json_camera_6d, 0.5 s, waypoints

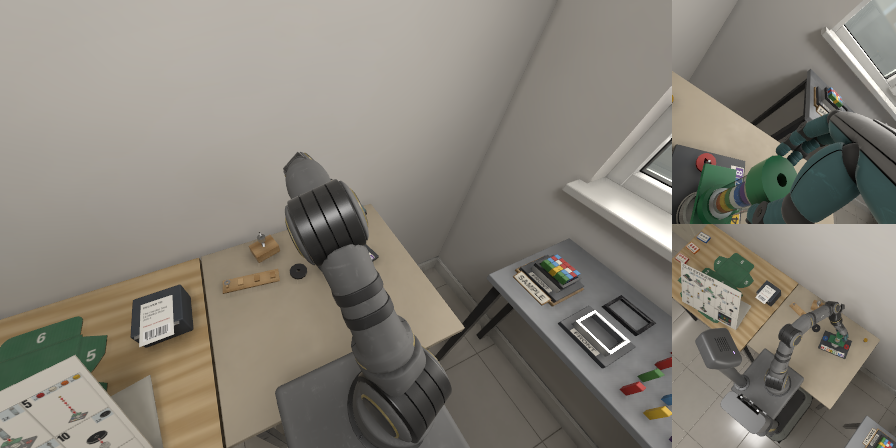R 29 -14 776, 2 68 73, 99 -10 6, 49, tips 13 8 105, 18 70 106, 3 70 105. Base. Camera 750, 0 -67 -74
{"arm": {"position": [0.029, -0.014, 0.776], "rotation": [-0.119, -0.724, 0.680, 0.993, -0.104, 0.063], "gripper": 0.049, "thumb": [0.013, 0.008, 0.105], "index": [0.018, 0.070, 0.106], "middle": [0.003, 0.070, 0.105]}, "base": [0.000, 0.000, 0.000]}

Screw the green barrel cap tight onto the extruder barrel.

{"arm": {"position": [0.026, -0.013, 0.775], "rotation": [-0.942, -0.244, 0.230, 0.335, -0.712, 0.617], "gripper": 0.049, "thumb": [0.013, 0.009, 0.105], "index": [0.018, 0.070, 0.106], "middle": [0.003, 0.070, 0.105]}, "base": [0.000, 0.000, 0.000]}
